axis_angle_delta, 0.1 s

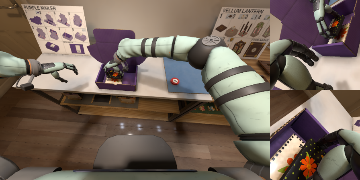R 530 132 865, 0 0 -100, 13 99 0, 81, tips 13 -15 102, 18 83 105, 3 83 105. L 456 329 933, 13 -12 -98, -71 68 -18, 50, tips 12 -8 105, 18 -70 105, 4 -70 105. Base. Head 0 49. Camera 167 3 1294, 50 0 -86, 0 -100 0

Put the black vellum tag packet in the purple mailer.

right position: 0.0 0.0 -2.6; rotation: 0.24 -0.96 -0.16 0.2; gripper: 7.0; thumb: -0.1 1.8 0.4; index: 0.0 -1.7 0.1; middle: 0.0 -0.7 0.0
left position: 0.0 0.0 0.0; rotation: 0.95 -0.28 -0.12 0.1; gripper: 4.9; thumb: 0.0 -0.1 0.0; index: 0.0 0.0 0.0; middle: 0.0 0.0 0.0
base: 0.0 0.0 0.0
